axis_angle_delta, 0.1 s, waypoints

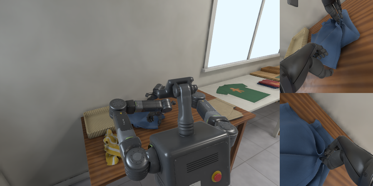R 717 -115 43, -13 -3 -99, 97 21 -14, 0, tips 15 29 123, 21 44 123, 4 45 124, -12 47 122, -28 88 110. L 496 -52 57, 2 1 -100, -95 -32 -2, 52, tips 15 -13 124, 21 -80 126, 4 -81 126, -13 -80 122, -27 -83 109. Base. Camera -303 322 701, 86 -28 -41, -33 -94 -5

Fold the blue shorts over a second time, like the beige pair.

right position: 0.0 0.0 0.0; rotation: -0.96 -0.23 0.19 0.1; gripper: 0.0; thumb: 0.5 3.7 -1.7; index: -0.3 -1.9 -1.1; middle: 0.1 -1.0 -0.6; ring: 0.0 0.1 0.0; little: 0.0 0.0 0.0
left position: 0.0 0.2 -1.9; rotation: 0.01 -0.28 -0.96 1.6; gripper: 5.2; thumb: 0.0 0.0 0.0; index: -0.1 -0.1 0.0; middle: 0.0 0.0 0.0; ring: 0.0 0.0 0.0; little: 0.0 0.0 0.0
base: 0.0 0.0 0.0
